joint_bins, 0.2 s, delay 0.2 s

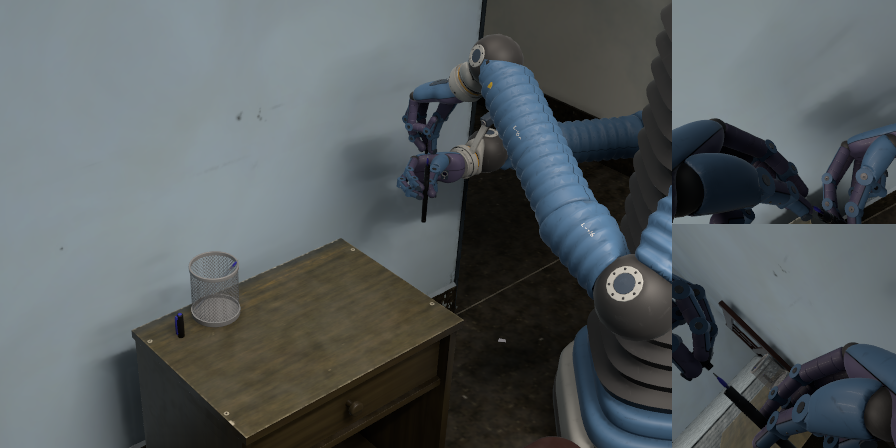R joints 0 14 -18 101 101 -29 1, 589 -9 583, 9 100 1, 100 -9 0, 6, tips 15 31 144, 24 52 142, 6 52 142, -10 36 58. L joints 41 32 -56 123 25 -74 32, 587 -4 680, 9 -5 -99, -80 58 -10, 0, tips 17 -39 144, 23 -54 142, 6 -54 142, -8 -32 71. Torso joints 272. Camera 628 1658 1560, 6 -84 -54, -100 -9 2

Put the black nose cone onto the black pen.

128 128 128 128 128 128 128 0 128 128 128 128 128 128 128 128 128 128 128 128 130 126 126 128 127 123 128 0 128 128 128 128 128 128 128 128 128 128 128 128 128
